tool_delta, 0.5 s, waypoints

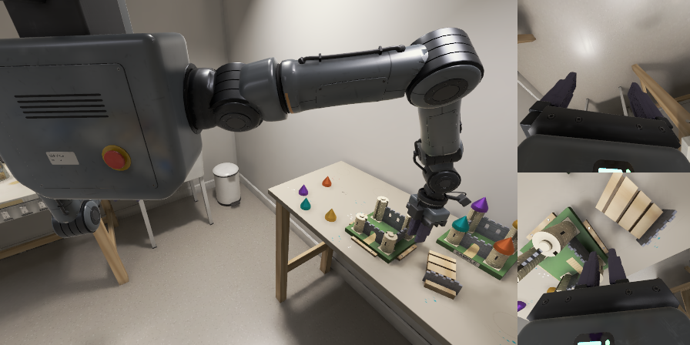R 462 554 541, -1 100 -1, 15 0 -99, 20. L -618 639 892, 0 100 0, -100 0 5, 94. Base. Camera 1515, -2 51 86, 100 3 0

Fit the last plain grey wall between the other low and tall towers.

R511589512501500566500 L500500500 B500500500
